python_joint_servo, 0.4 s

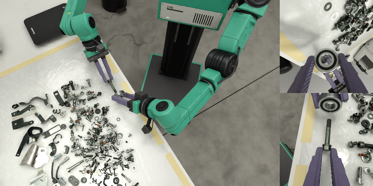R joints -43 63 42 119 -88 66 -38, 391 -261 36, 41 41 -81, 71 -71 1, 14. L joints 58 -9 -36 37 -99 86 58, 465 -184 58, -30 -76 -57, 61 -61 50, 46. Torso joints 726. Camera 786 -24 875, -39 -10 -91, -25 97 0
right.servo_j([-0.746, 1.108, 0.725, 2.082, -1.538, 1.158, -0.665])
right.gripper.move(0.014)
left.servo_j([1.019, -0.153, -0.626, 0.646, -1.732, 1.494, 1.006])
left.gripper.move(0.046)
torso.move(0.726)

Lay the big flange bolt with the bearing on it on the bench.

right.servo_j([-0.730, 1.073, 0.782, 2.104, -1.503, 1.199, -0.669])
right.gripper.move(0.000)
left.gripper.move(0.036)
